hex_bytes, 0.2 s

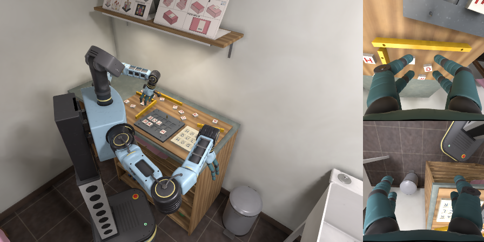R 143 804 629, 0 100 0, -83 0 55, 112, tips 19 -66 131, 19 66 131, -19 66 131, -19 -66 131. L -214 874 1270, -33 94 11, -42 -4 -91, 38, tips 19 27 131, 19 -27 132, -19 -27 131, -19 27 131. Base. Camera 967, 3 64 77, 100 -5 0

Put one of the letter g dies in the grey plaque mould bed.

7FF8047FE8008008000008008008008008008008008008008008008006098309087DE85C729A94800800800800800800800800800800800800800800800
